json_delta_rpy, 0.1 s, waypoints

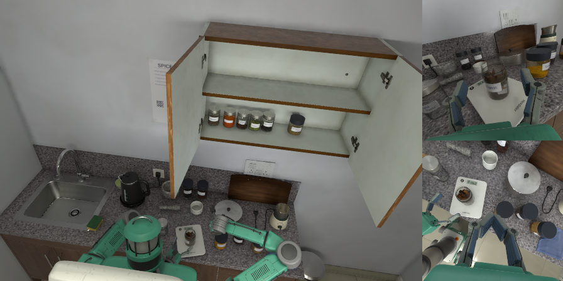R 445 -249 1145, 51 14 -85, 26 -96 0, 0. L 432 -80 971, 93 -37 0, -37 -93 0, 95. Base. Camera -485 -255 2448, 80 5 -60, 11 -99 6

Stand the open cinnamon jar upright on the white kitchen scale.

{"right": {"position": {"x": -0.1, "y": -0.4, "z": -0.2}, "rotation": {"roll": 0.1, "pitch": -0.3, "yaw": -0.4}}, "left": {"position": {"x": -21.6, "y": 8.9, "z": 38.8}, "rotation": {"roll": 0.3, "pitch": -0.2, "yaw": 0.2}}, "base": {"forward": -0.2, "left": -0.5, "turn_left": 0.0}}
